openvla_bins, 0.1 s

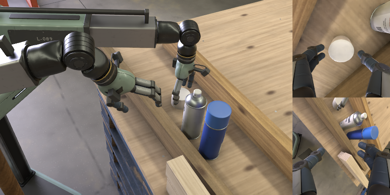R -16 16 818, 49 45 75, 87 -26 -41, 82, tips 0 -50 146, 12 49 147, -12 49 147. L 125 -21 1118, -1 71 71, -46 62 -63, 82, tips 0 50 145, 12 -49 147, -12 -49 147. Camera 833, 1 -71 -71

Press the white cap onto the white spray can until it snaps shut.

128 128 128 128 128 128 167 128 128 128 128 128 128 128 128 128 128 130 130 128 128 128 137 128 123 128 128 133 128 128 133 128
